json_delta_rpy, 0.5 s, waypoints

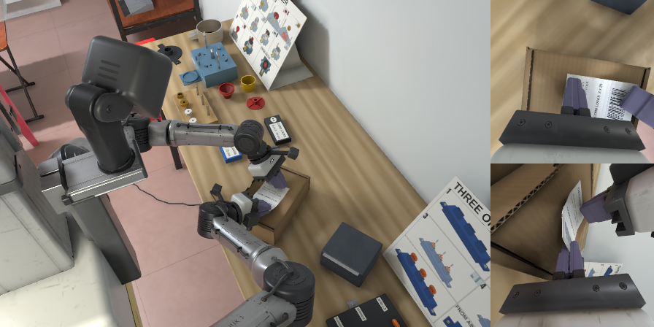R 448 225 96, 87 19 -45, 39 29 87, 0. L 525 283 91, 31 -43 -85, -81 -58 0, 0. Base. Camera 198 -435 1116, 20 62 -76, 92 -38 -7

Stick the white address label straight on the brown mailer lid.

{"right": {"position": {"x": 0.7, "y": -0.6, "z": 0.2}, "rotation": {"roll": 0.6, "pitch": 0.1, "yaw": -0.4}, "grip": 0.13}, "left": {"position": {"x": -0.7, "y": 0.6, "z": -4.0}, "rotation": {"roll": 0.2, "pitch": 0.1, "yaw": 0.1}}, "base": {"forward": -0.2, "left": 0.0, "turn_left": 0.0}}
